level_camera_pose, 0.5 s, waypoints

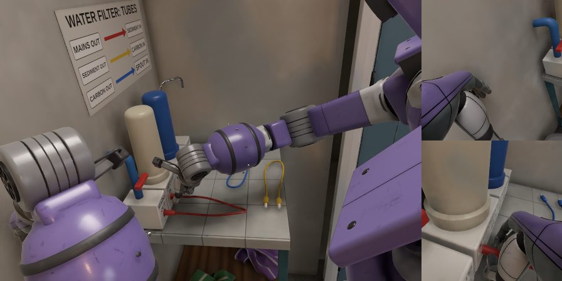R -155 529 636, -42 91 -5, 15 12 98, 2, tips 17 35 106, 18 59 108, 6 45 62, -10 43 56. L -259 335 303, 0 100 0, 84 0 -54, 96, tips 15 12 123, 21 -106 124, 4 -106 125, -13 -107 122. Base. Camera 555, -5 48 88, 99 10 0
R461632409458591495515512598002t500500500i500500500m500500500r500500500 L435584326500600500584500446096t500500500i500500500m500500500r500500500 B500500500

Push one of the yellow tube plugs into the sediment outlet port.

R473617407458591495515512598013t500491500i499509500m500499506r500498506
